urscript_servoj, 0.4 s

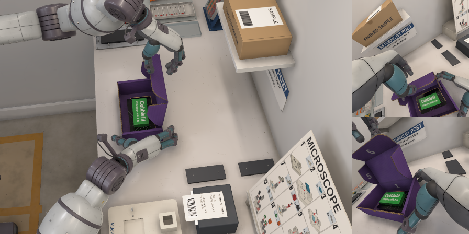R joints 66 33 -37 109 51 -48 64, 769 18 32, 0 83 -56, 100 0 1, 119, tips 22 -34 140, 30 149 140, 5 150 141. L joints 106 24 -43 91 46 -110 44, 841 97 248, -16 -1 -99, -99 -4 16, 35, tips 21 -30 153, 30 -85 155, 6 -86 155. Torso joints 327. Base. Camera 759 -731 1132, 9 59 -81, 99 -15 0
servoj([1.1548, 0.5708, -0.6447, 1.8973, 0.8911, -0.8446, 1.1130]) # right
rq_move(0) # right
set_thumb([0.022, -0.034, 0.140]) # right
set_index([0.030, 0.149, 0.140]) # right
set_middle([0.005, 0.150, 0.141]) # right
servoj([1.8514, 0.4109, -0.7448, 1.5961, 0.7981, -1.9242, 0.7699]) # left
rq_move(180) # left
set_thumb([0.021, -0.030, 0.153]) # left
set_index([0.030, -0.085, 0.155]) # left
set_middle([0.006, -0.086, 0.155]) # left
set_torso([0.327])
set_base([0.000, 0.000, 0.0000])

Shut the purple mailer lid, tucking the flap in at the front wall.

servoj([1.1568, 0.5611, -0.6475, 1.8962, 0.8775, -0.8491, 1.1196]) # right
set_index([0.030, 0.148, 0.141]) # right
set_thumb([0.021, -0.029, 0.153]) # left
set_base([0.000, 0.000, -0.0002])
